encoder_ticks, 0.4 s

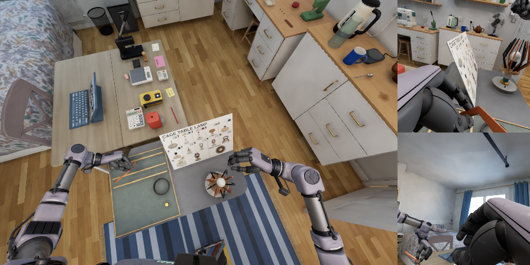R joints -15 34 123 118 -62 -46, 318 -118 423, -15 85 -51, 49 51 70, 15, tips 15 32 124, 22 62 125, 5 62 125, -11 40 66, -27 38 59. L joints -7 43 76 105 -82 -48, 294 375 209, -42 -58 -70, -77 63 -6, 0, tips 14 -36 124, 21 -55 126, 5 -45 62, -12 -42 56, -28 -40 51. Torso joints 639. Base. Head 5 69. Camera 216 5 1006, 36 3 -93, 9 -100 0
1879,2439,3450,3390,1346,1521,15,15,32,124,22,62,125,5,62,125,-11,40,66,-27,38,59,1974,2543,2909,3239,1110,1498,0,14,-36,124,21,-55,126,5,-45,62,-12,-42,56,-28,-40,51,639,0,0,2048,2106,2829

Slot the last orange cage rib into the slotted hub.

1972,2213,3296,3527,1044,1353,15,15,32,124,22,62,125,5,62,125,-11,40,66,-27,38,60,2047,2465,2875,3331,920,1769,0,18,-49,120,20,-42,120,5,-45,62,-11,-41,57,-27,-40,50,639,0,0,2048,2106,2830
